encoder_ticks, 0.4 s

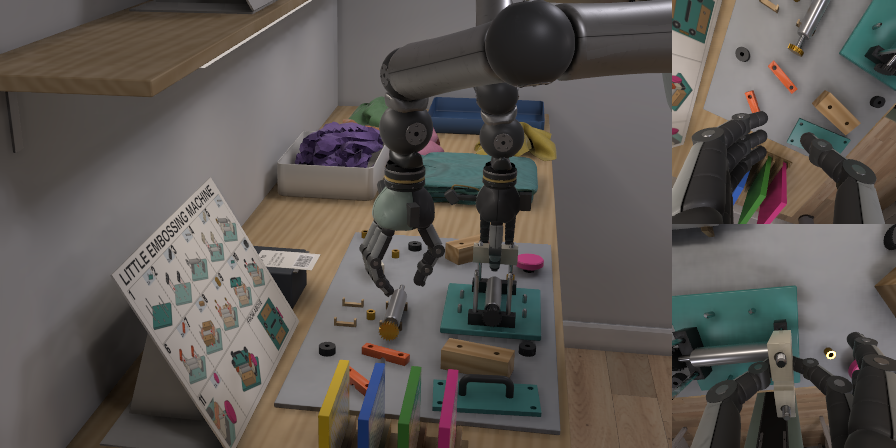R joints 95 12 -128 113 -56 -9 -84, 387 -66 87, 0 -2 -100, 1 -100 2, 5, tips 0 -13 143, 23 77 145, 0 9 144, -23 87 141. L joints 96 44 -111 103 -73 0 173, 515 248 177, 1 1 -100, -91 -42 -1, 38, tips 0 28 145, 23 -27 147, 0 -27 147, -23 -27 147. Torso joints 881. Base. Camera 337 1568 765, 19 -92 -35, -98 -21 -1
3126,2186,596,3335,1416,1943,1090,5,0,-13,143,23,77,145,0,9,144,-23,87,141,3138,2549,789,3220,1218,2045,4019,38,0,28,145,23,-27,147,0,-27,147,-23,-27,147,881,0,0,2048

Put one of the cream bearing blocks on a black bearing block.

3086,2201,621,3316,1391,1920,1066,0,0,-2,139,23,77,145,0,-6,137,-23,87,141,3139,2549,789,3220,1217,2045,4019,38,0,29,145,23,-27,147,0,-28,147,-23,-28,147,881,0,0,2048
